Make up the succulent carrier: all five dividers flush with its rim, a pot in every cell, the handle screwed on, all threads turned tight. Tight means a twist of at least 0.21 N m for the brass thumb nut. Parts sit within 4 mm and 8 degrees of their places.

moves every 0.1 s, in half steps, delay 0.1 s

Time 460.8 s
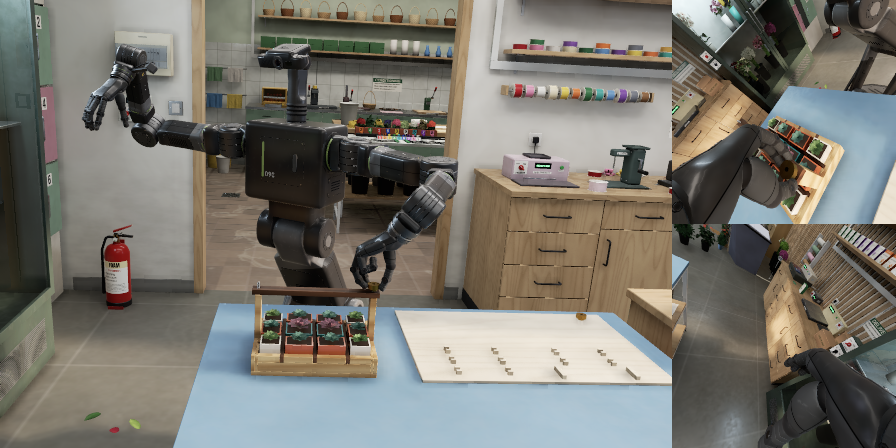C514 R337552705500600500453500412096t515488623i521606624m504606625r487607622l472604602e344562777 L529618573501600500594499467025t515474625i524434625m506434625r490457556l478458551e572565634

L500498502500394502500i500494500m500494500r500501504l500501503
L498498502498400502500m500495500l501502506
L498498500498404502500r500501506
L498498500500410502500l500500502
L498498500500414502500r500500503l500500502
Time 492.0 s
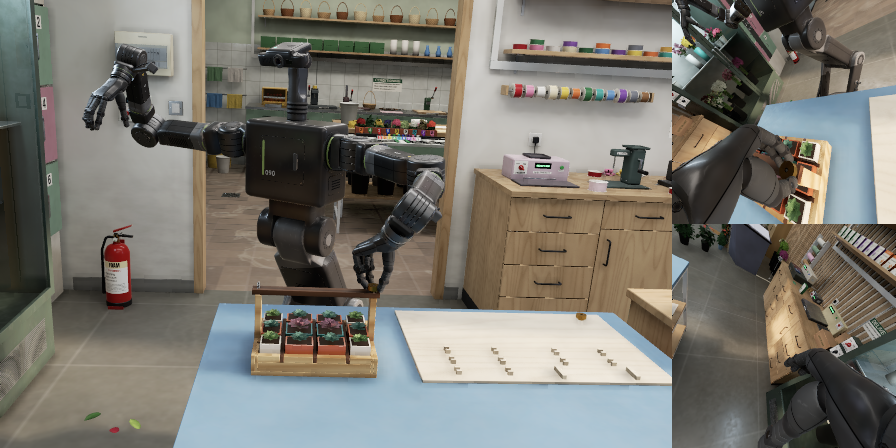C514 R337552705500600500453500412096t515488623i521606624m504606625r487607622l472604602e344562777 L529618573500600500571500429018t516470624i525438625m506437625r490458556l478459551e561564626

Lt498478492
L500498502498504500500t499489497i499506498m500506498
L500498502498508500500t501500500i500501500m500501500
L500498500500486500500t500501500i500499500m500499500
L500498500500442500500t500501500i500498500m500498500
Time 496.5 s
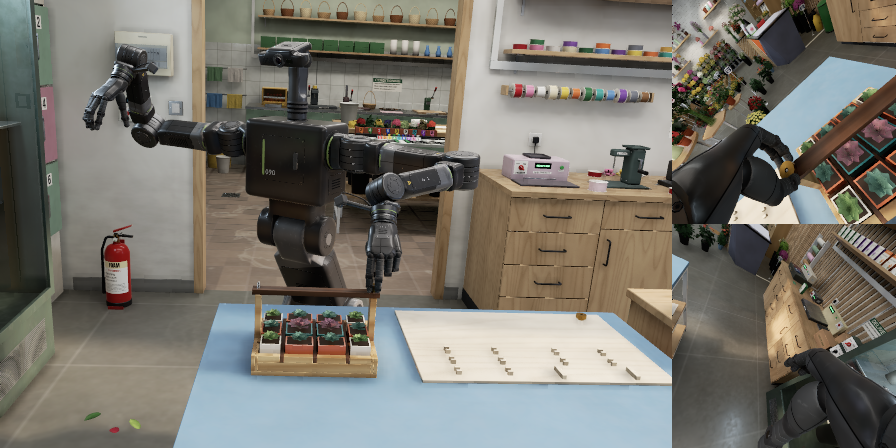C514 R337552705500600500453500412096t515488623i521606624m504606625r487607622l472604602e344562777 L529618573501600500510500600017t522469624i524437625m506438625r490458556l478458551e588563651

L500498500500488500500
Lt490479492
hold
hold
Lt491479492
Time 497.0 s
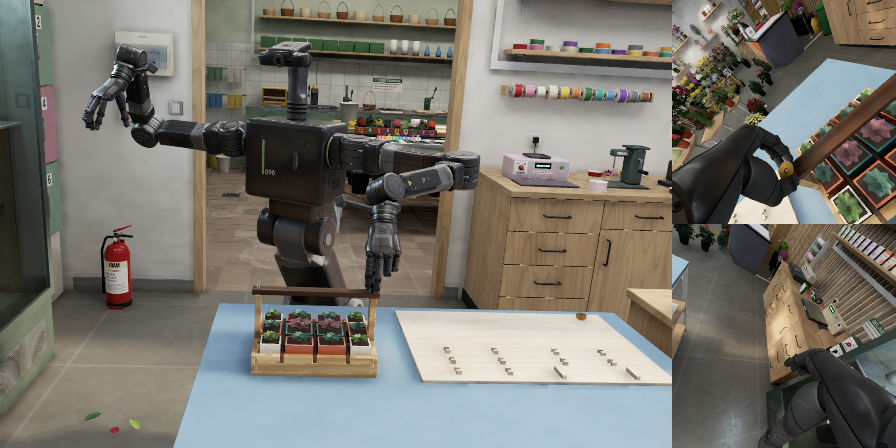C514 R337552705500600500453500412096t515488623i521606624m504606625r487607622l472604602e344562777 L528618573500600500507500600017t519470624i524438625m506437625r490457556l478458551e588564652

L502498500502498500500t494488496i499506498m500506498
L502498500502494500500t499499500i500501500m500501500
L502498500500492498500t500501500i500499500m500499500
L502498500500492498500t500501500i500498500m500498500
L500500500500494500500t499501500i500498500m500498500
Lt499502500i500498500m500498500
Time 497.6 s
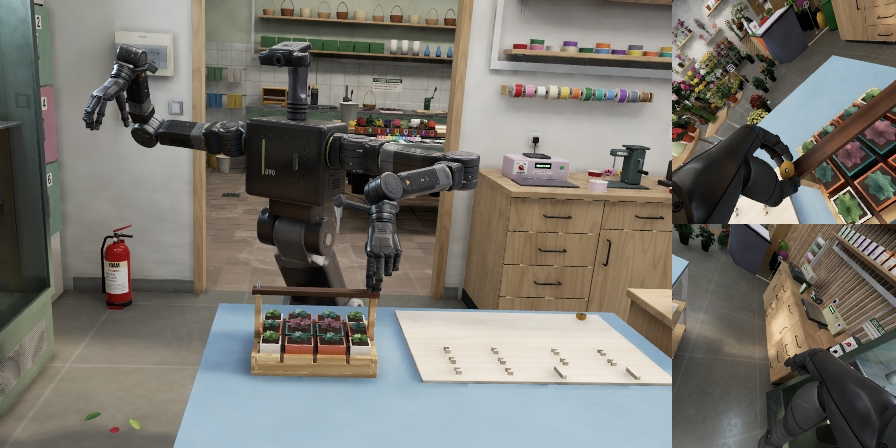C514 R337552705500600500453500412096t515488623i521606624m504606625r487607622l472604602e344562777 L529618573501600500502500600021t520472624i524436626m506435626r490457556l478458551e587564651

Lt498508500i500492500m500493500r500501502l500501501
Lt496509500m500493500r500502506l500502505
Lt496506500i499494500m500494500r500501504l500501503
Lt497502500r500503504l501502505
Lr500502504l501501504
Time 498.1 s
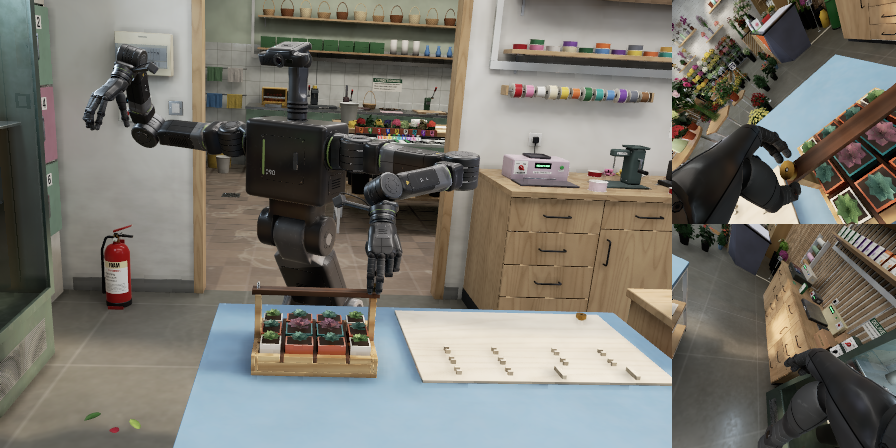C514 R337552705500600500453500412096t515488623i521606624m504606625r487607622l472604602e344562777 L529618573501600500501500600037t517480624i524428626m506428626r490459560l478460555e587564651

hold
L498500498
Lr500500502l500500501
Ll500500501
hold
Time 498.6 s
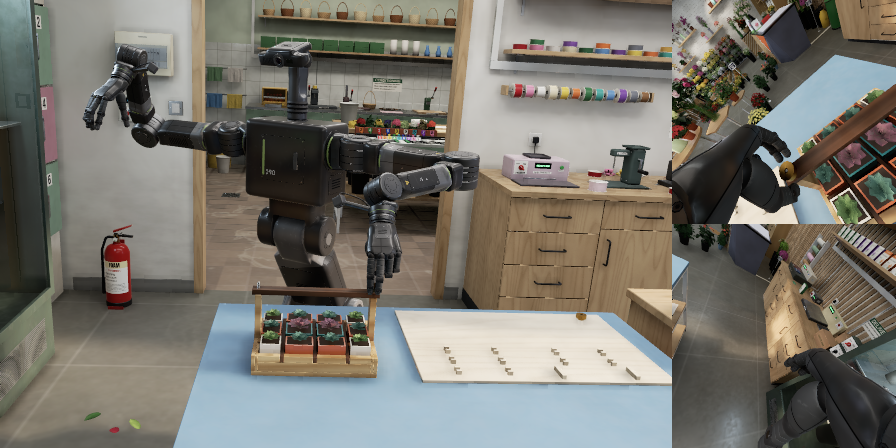C514 R337552705500600500453500412096t515488623i521606624m504606625r487607622l472604602e344562777 L528618573501600500501500600038t515480624i523427626m506427626r490461565l479461559e587564651

Lr500499501
hold
L500500500500506500500
L500500500500508502500t500498500i500503500m500503500
L502500500500494502500t500495500i500506500m500506500
L500500500500476500500
L498500500500476500500t499495500i500506500m500506500
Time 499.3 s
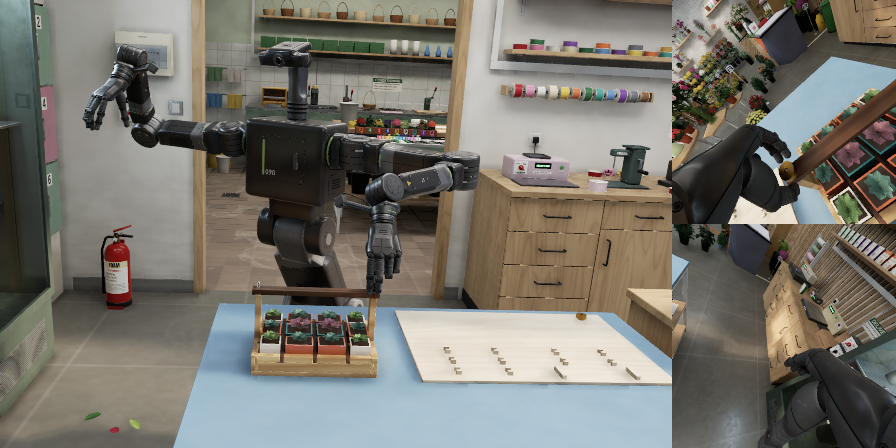C514 R337552705500600500453500412096t515488623i521606624m504606625r487607622l472604602e344562777 L529618573500600500502500600034t516478624i523430626m506429626r490460566l478461559e588564651

Lt499496500i500506500m500506500
Lt500496500i500506500m500506500
L500498500t500496500i500506500m500506500
Lt500496499i500503499m500503499
Lt501483495i499509497m500509496r500500498l500500498
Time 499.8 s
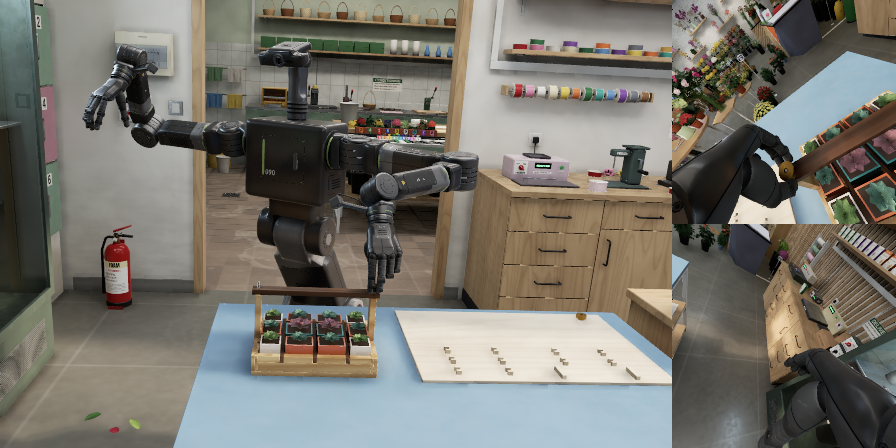C514 R337552705500600500453500412096t515488623i521606624m504606625r487607622l472604602e344562777 L528619573500600500491500600021t515474625i524438626m506437627r490460566l478461559e587564650

Lt503471489i498514494m499514493r500500497l501500497
Lt503467486i497517493m499516491
Lt503467486i497517493m499518491r500500497l501499497
Lr500500497
Ll500500498
Lm498517492r500500497l500500498
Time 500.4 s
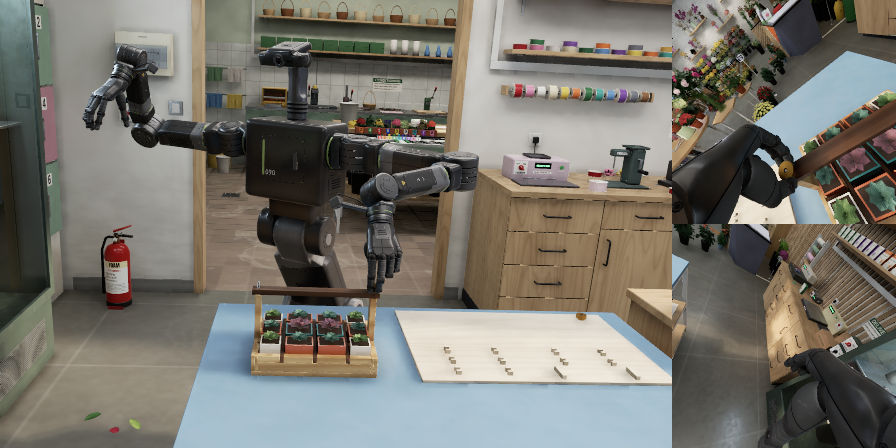C514 R337552705500600500453500412096t515488623i521606624m504606625r487607622l472604602e344562777 L528619573500600500491500600018t516471624i524439625m507437625r490460561l479460555e586564650

hold
Lr500499497l500499498
L502496500
hold
Lr499499498l500499498
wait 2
L502496500500504500500r500498499
L502496500500514500500
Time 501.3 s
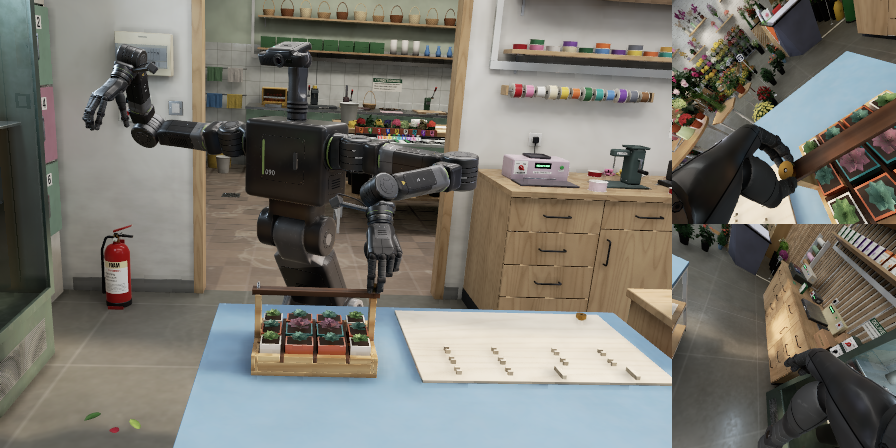C514 R337552705500600500453500412096t515488623i521606624m504606625r487607622l472604602e344562777 L528619573500600500492500600017t516471624i524439625m505437625r490458556l478458551e587564650

L502496500500522500500
L502496500500526500500
L500496500500528500500
L500496500500528500500t499468486i496518493
L500496500500528500500
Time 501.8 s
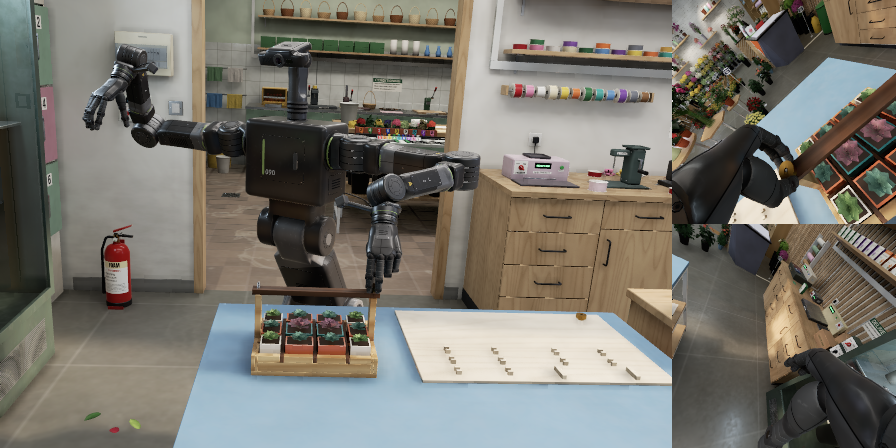C514 R337552705500600500453500412096t515488623i521606624m504606625r487607622l472604602e344562777 L529619573500600500509500600017t519471624i524438625m505439625r490457556l478458551e588564652

L500496502500528500500t496468487i497519493m500515493
L500496502500526500500
L500496500500520502500
L500496500500514502500t493469486m501514493
L500496502498510500500
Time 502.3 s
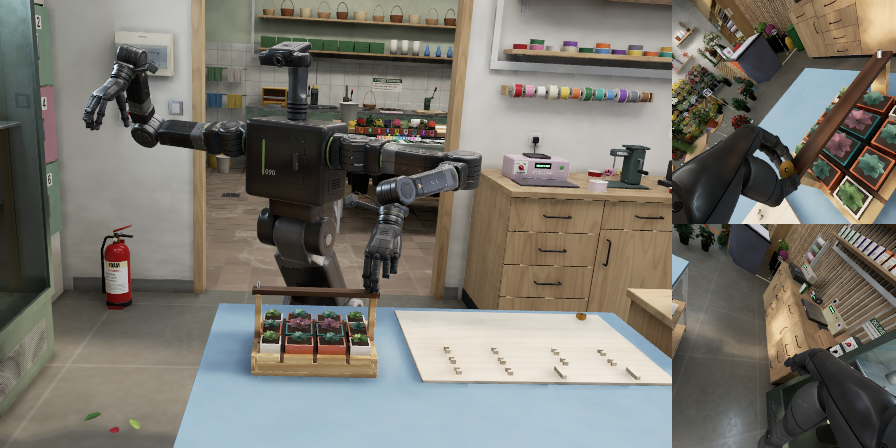C514 R337552705500600500453500412096t515488623i521606624m504606625r487607622l472604602e344562777 L529619573500600500530500595017t521470624i524437626m504440625r490457556l478458551e589563654

L500496502500510500500t491468486
L498496502500510500500
L500498502500498500500t490469486
hold
Lt489469486
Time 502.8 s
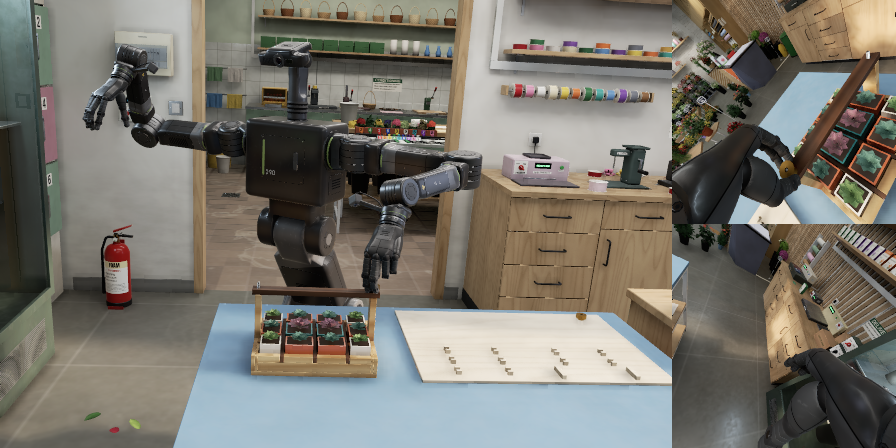C514 R337552705500600500453500412096t515488623i521606624m504606625r487607622l472604602e344562777 L529619573500600500534500594017t521470624i524437626m506439625r490457556l478458551e590563654

hold
L500498500
Lt493474490i498516494m500512495
L500498500500498500500t496490497i499506498m500505498
L500498500500494500500t500501500i500499500m500499500
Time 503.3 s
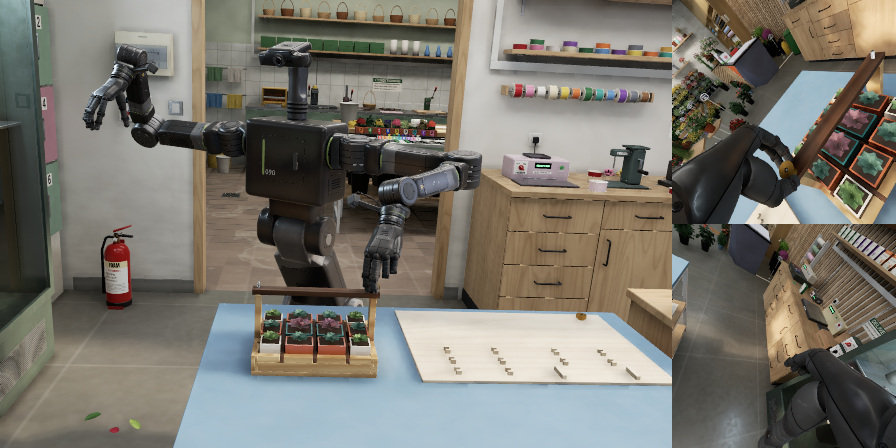C514 R337552705500600500453500412096t515488623i521606624m504606625r487607622l472604602e344562777 L529619573500600500533500595017t520471624i524438626m506439625r490457556l478458551e590563654

L500498500500494500500i499499500m500499500
L500498502500494500500t499501500i500498500m500498500
Lt499502500i500498500m500498500
Lt498504500i500495500m500495500r500501501l500500501
Lt496509500i500491499m500489499r500502504l500501504
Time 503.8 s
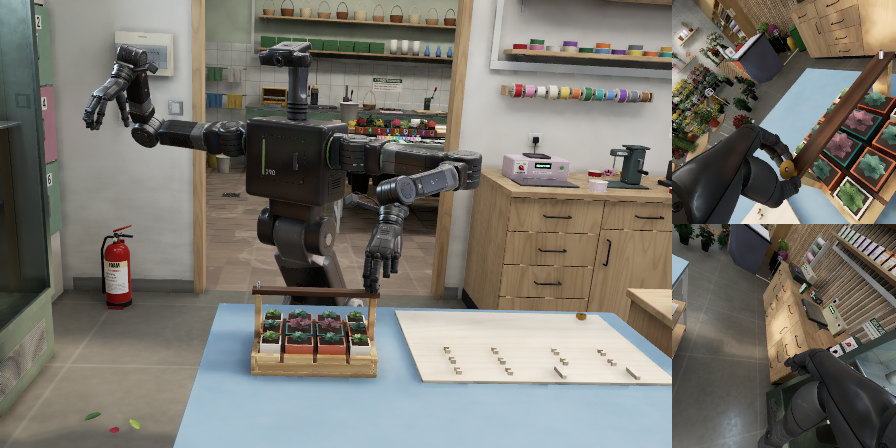C514 R337552705500600500453500412096t515488623i521606624m504606625r487607622l472604602e344562777 L529618573500600500528500596023t521473624i524434626m506436626r490457556l478458551e590563654

Lt496506500i500493499m500491499l501503504
Lt496503500m500495500r500502506l500501504
Lr500501504
L498500498l500500502
Lr500500502
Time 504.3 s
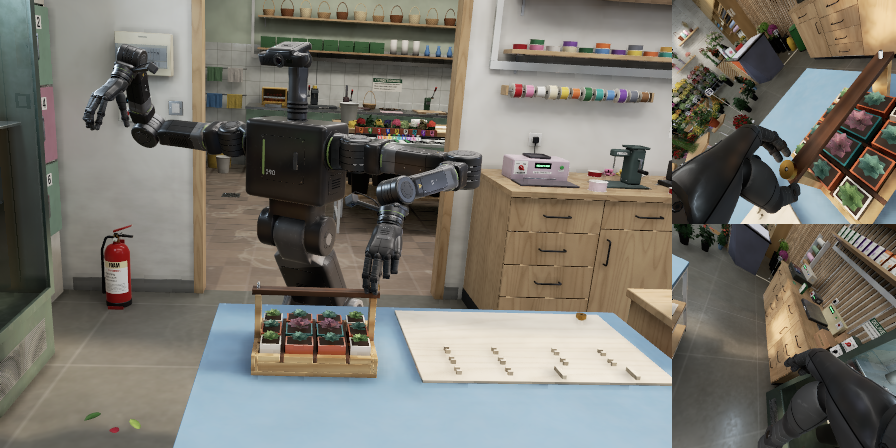C514 R337552705500600500453500412096t515488623i521606624m504606625r487607622l472604602e344562777 L529618574500600500528500596038t516480624i524426625m506426625r490460562l478460555e590563654

Lr500500502l501500502
Lr500500502
Lr500500502l500500502
hold
Lr500500501
Ll501500501
hold
L500490500
L502470500
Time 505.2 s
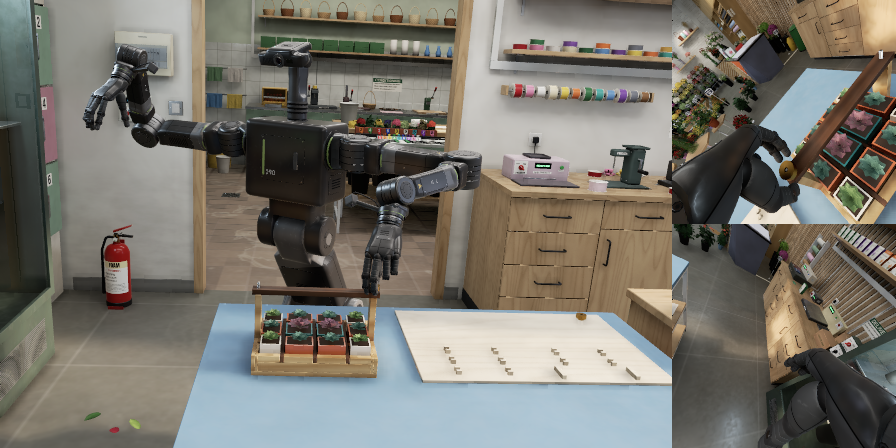C514 R337552705500600500453500412096t515488623i521606624m504606625r487607622l472604602e344562777 L529619573500600500528500596038t516480624i524426625m506427626r490460566l479460559e590563654

L519456507500498500500
L552456521500494498500
L580468533500490500500
L599492541500488500500
L607512544500484500500
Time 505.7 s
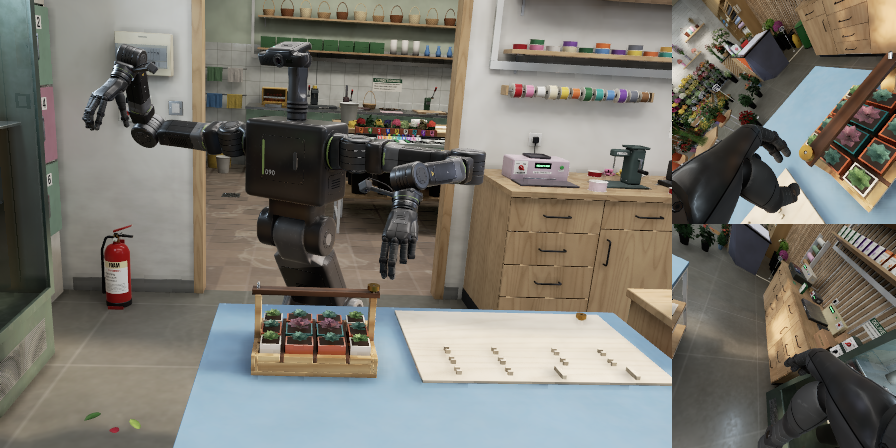C514 R337552705500600500453500412096t515488623i521606624m504606625r487607622l472604602e344562777 L540610578500600499523501597038t516480624i524426625m506427626r490460566l479460559e594562662

L607522544500480500500e531498587
L603524542502478500500e525502584
L603526542502476500500
L603526542500472500500
L605526544500468498500
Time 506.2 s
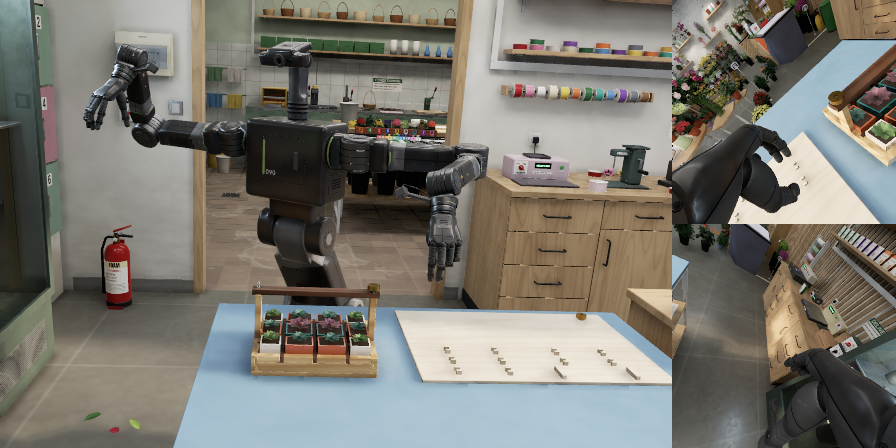C514 R337551705500600500453500412096t515488623i521606624m504606625r487607622l472604602e344562777 L567616590500600500504500600038t516480624i524426625m506427626r490460566l479460559e601562684

L605526544500466498500
L603526542502464500500e503500557
L602524540502460500500e501504553
L598524539500460500500e500504548
Re500502500 L596524539500460498500e499502542
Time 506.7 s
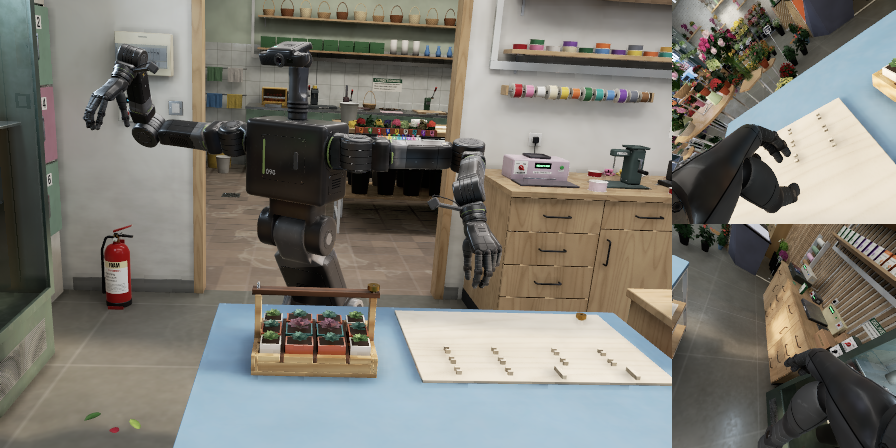C514 R337551705500600500453500412096t515488623i521606624m504606625r487607622l472604602e344562777 L594622602500600500472500596038t516480624i524426625m506427626r490460566l479460559e602560700

L596522539500460498500e498504534
L594522536500460498500e498506530
Re500500500 L596522539500460500500e497506524
L598524539500462500500e497506520
L603524542500462500500e498508516
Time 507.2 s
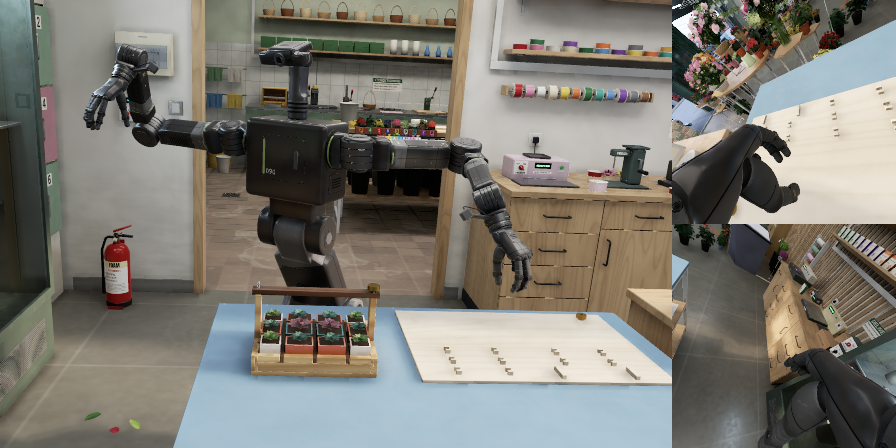C514 R337551705500600500453500412096t515488623i521606624m504606625r487607622l472604602e344562777 L619629613500600500441500581038t516480624i524426625m506427626r490460566l479460559e601562709

L603522542500462498500e498508512
L603524544502464498500e499510506
L603526542502470500500
L603526542500472500500
L603524542500476498500
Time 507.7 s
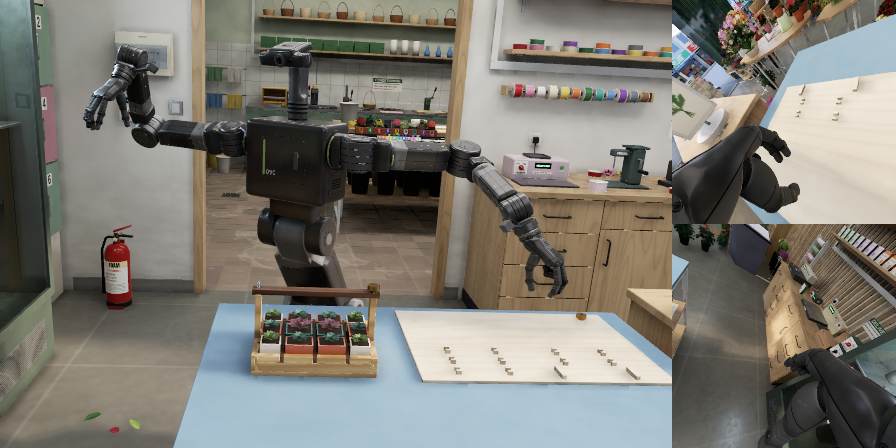C514 R337551705500600500453500412096t515488623i521606624m504606625r487607622l472604602e344563776 L646636625499600500419499559038t516480624i524426625m506427626r490460566l479460559e601564711

L603524542500478498500
L603524542500480498500
L601528541500482498500
L586532535500486498500
L561538524
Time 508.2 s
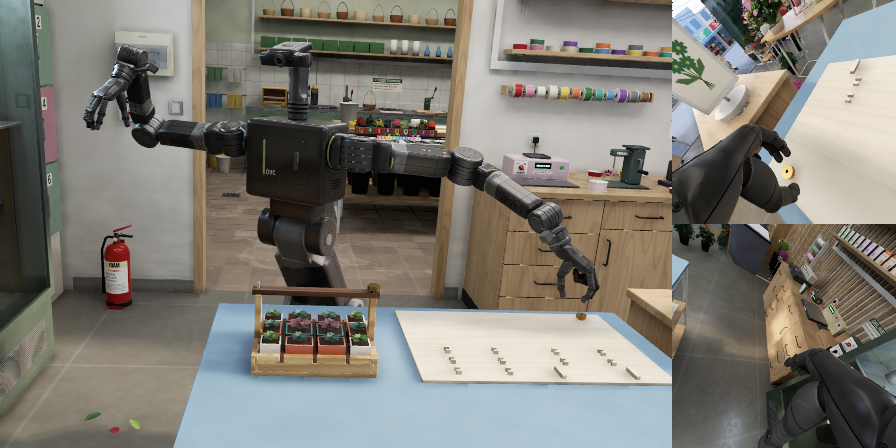C514 R338551705500600500453500412096t515488623i521606624m504606625r487607622l472604602e344563776 L672643637499600500410499543038t516480624i524426625m506427626r490460566l479460559e602569705

L535538513500496498500
L514530504
L502516500
L498504500
L496500499
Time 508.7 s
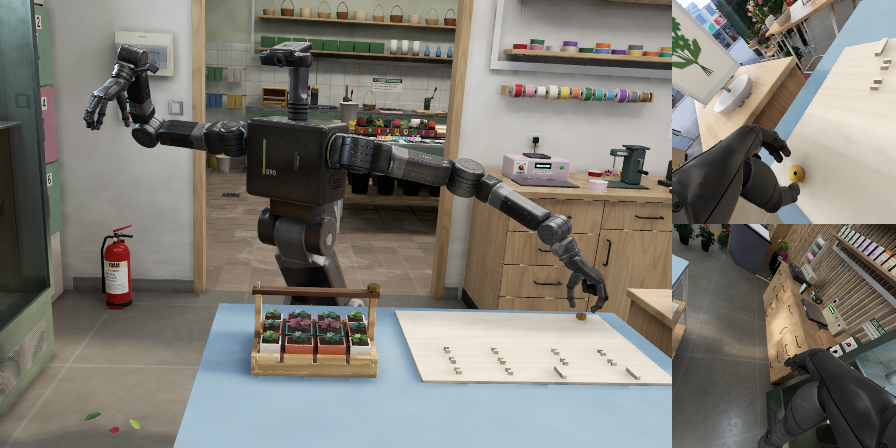C514 R338551705500600500453500412096t515488623i521606624m504606625r487607622l472604602e344563776 L679651639500600500409500541038t516480624i524426625m506427626r490460566l479460559e601576698

hold
hold
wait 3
L496494499
hold
hold
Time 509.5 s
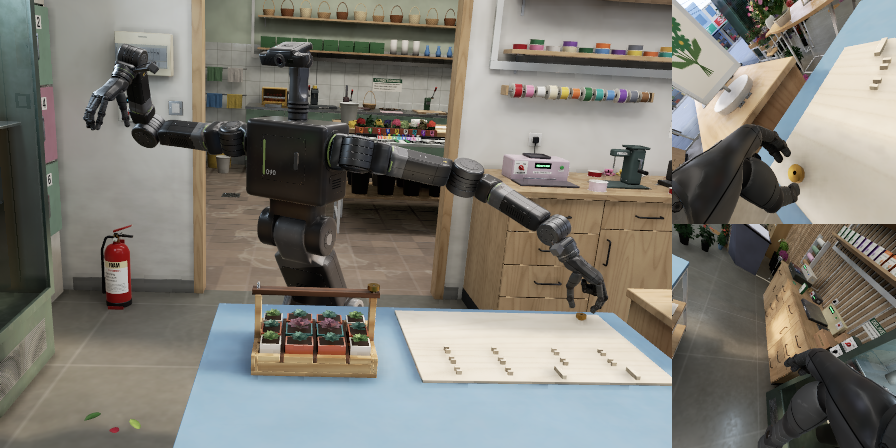C514 R338551705500600500453500412096t515488623i521606624m504606625r487607622l472604602e344563776 L678651639500600500409500541038t516480624i524426625m506427626r490460566l479460559e601576699

L498498500
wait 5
Re491518477 L498508498
L498520498
L498524498
L497520496498500500500t499498500i500502500m500503500
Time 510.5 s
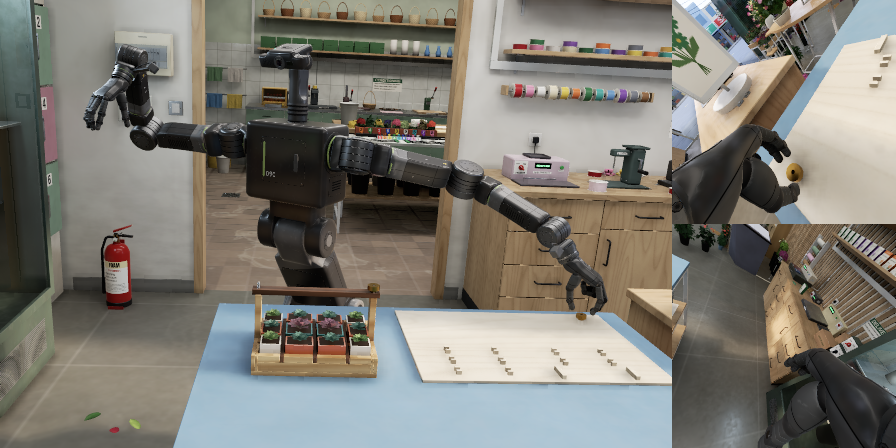C514 R338552705500600500453500412096t515488623i521606624m504606625r487607622l472604602e343565773 L679653640500600500409500541038t516480624i524426625m506427626r490460566l479460559e601578698

L498516498t499495500i500504500m500505500
L498510500m500505500
Lt500496500i500504500m500506500
Lt500496500i500504500m500506500
Lt500496500i500504500m500506500
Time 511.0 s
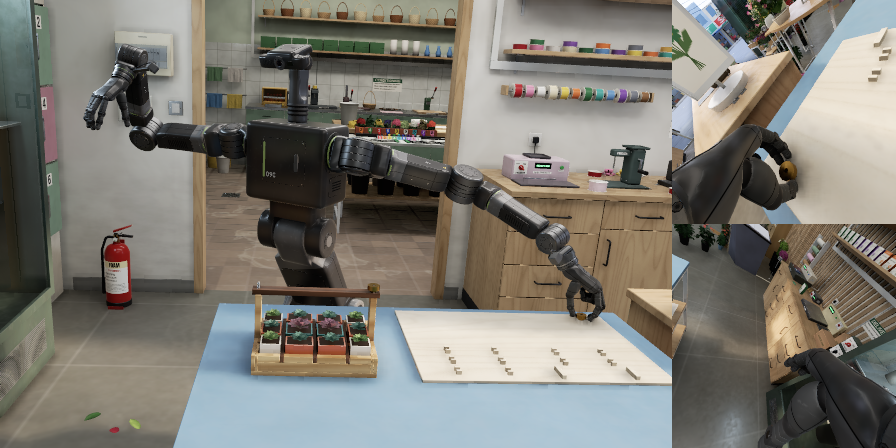C514 R338551705500600500453500412096t515488623i521606624m504606625r487607622l472604602e343565773 L679657639500600500409500541029t515475624i524430625m506432626r490460566l479460559e600581697

Lt500496500i500504500m500506500
Lt500501500i500504500m501501499
L498498500i500504500
Li500504500
Lt500498500i499500500
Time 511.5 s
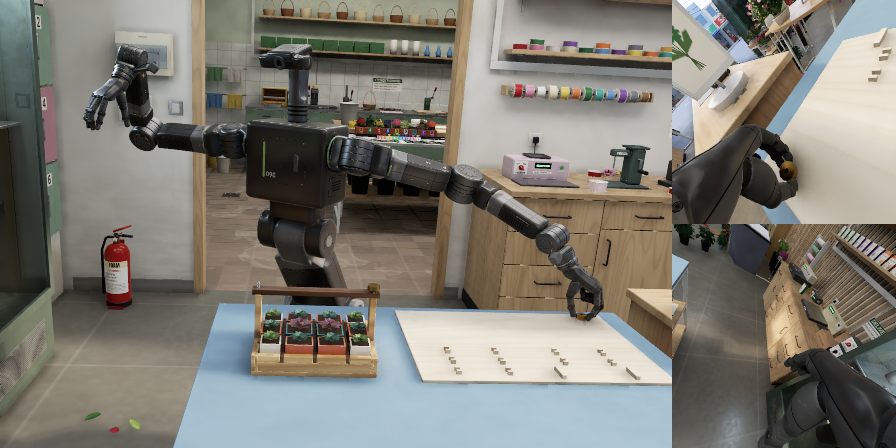C514 R338551705500600500453500412096t515488623i521606624m504606625r487607622l472604602e343565773 L679657639500600500409500541023t515475625i524436625m507436625r490460566l479460559e600581697

Lt501493499i499501500m499503500r500500499l500500499
L496486499t501490498i499502499m499504499r500500497l500500497
L494468497
L473454492i500505498m500505498r500500497
L440450482500502500500r500500497l500500498
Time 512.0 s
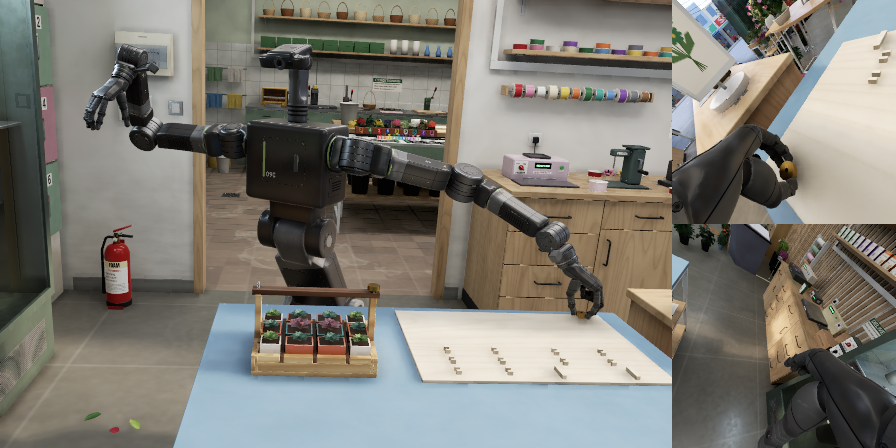C514 R338551705500600500453500412096t515488623i521606624m504606625r487607622l472604602e343565773 L678654639500600500409500541021t515472624i524436625m506437625r490460564l479460557e601579698

L411456474500504500500i499505499l500500498
L393464468500504500500m500504499r500500497l500499498
L387472467500504500500
L388476465500506502500t500492498r500499498l500499498e499484524
L388476465500506502500e498490518
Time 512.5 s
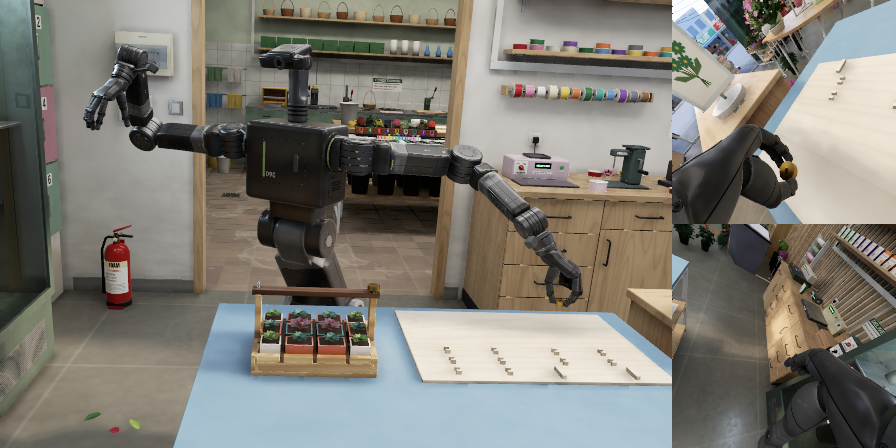C514 R337552705500600500453500412096t515488623i521606624m504606625r487607622l472604602e343565773 L657645632501600500410501543021t515473624i524437625m506438625r490460560l478460554e601567708

L388476465500506502500e499492510
L388478465502508500500i500504499r499499499l500500499e500494502
L390476465502508500500
L386476465500508502500
L388478465500508502500
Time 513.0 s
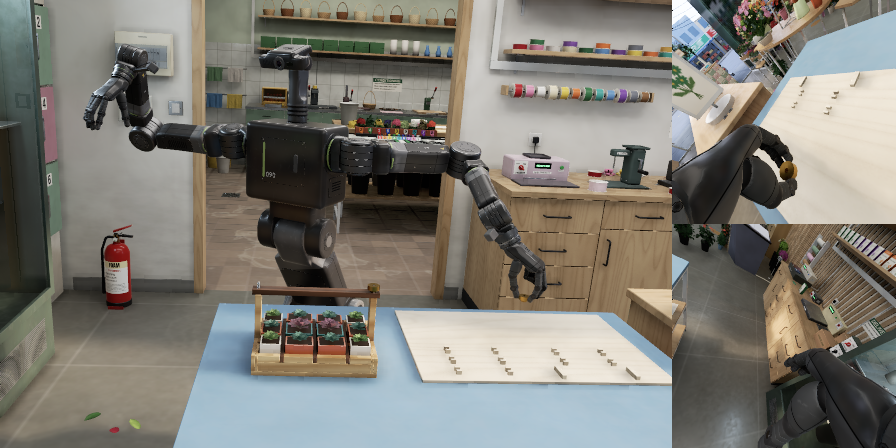C514 R337551705500600500453500412096t515488623i521606624m504606625r487607622l472604602e343565772 L629639623501600500413501549020t515473624i524437625m506438625r490459558l478459552e601565710

L390478465502510502500
L390478465502512500500
L392478466500512500500e501508458
L390476465500512500500
L388476465500512502500
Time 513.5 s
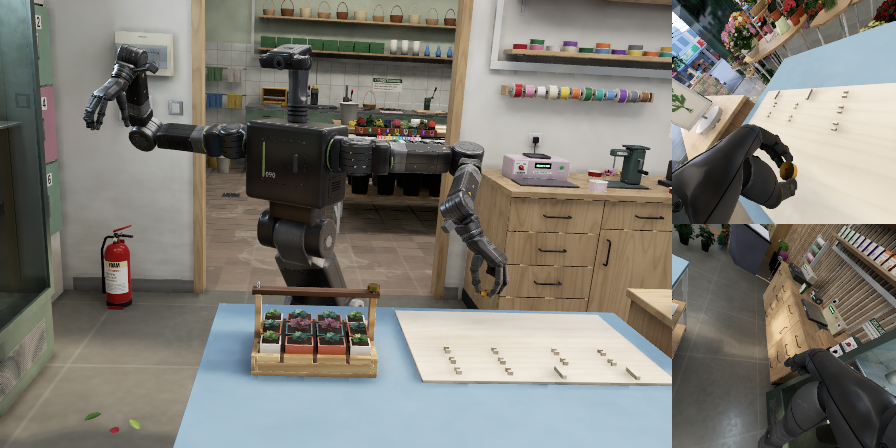C514 R337552705500600500453500412096t515488623i521606624m504606625r487607622l472604602e343565773 L602634614500600500417501556020t515473624i524437625m506438625r490458558l478459552e602565702

L389478467500512502500
L389478467502512500500
L390478465502512500500
L390476465500512500500
L392478466500512500500
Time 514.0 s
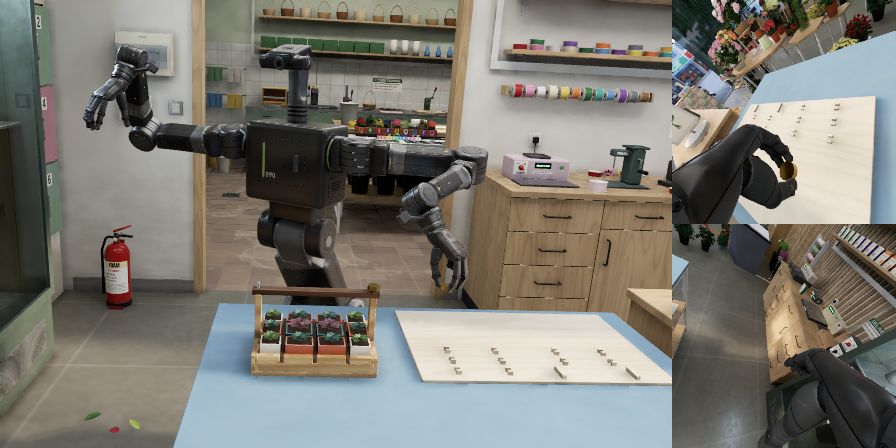C514 R337551705500600500453500412096t515488623i521606624m504606625r487607622l472604602e343565773 L573628605500600500424500565020t515473624i524437625m506438625r490458558l478459552e601565684

L392478466500514500500
L390478465500514500500
L390476465500512500500
L390476465502510502500
L390476465502510502500
